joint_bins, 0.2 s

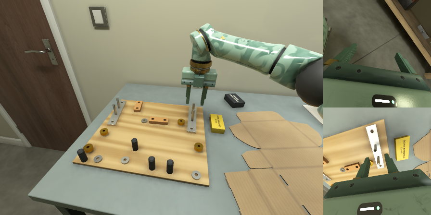R joints 118 33 -95 64 -121 118 18, 650 -259 942, 0 0 -100, -44 -90 0, 42. L joints -1 26 -47 36 78 -78 46, -112 357 383, -86 -8 -51, -27 91 31, 110. Torso joints 184. Base. Head -14 34. Camera 225 -22 1233, 80 -20 -56, -25 -97 0

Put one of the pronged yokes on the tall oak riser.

127 128 128 128 128 127 128 98 128 128 128 128 128 128 128 255 128 128 128 128 128 128
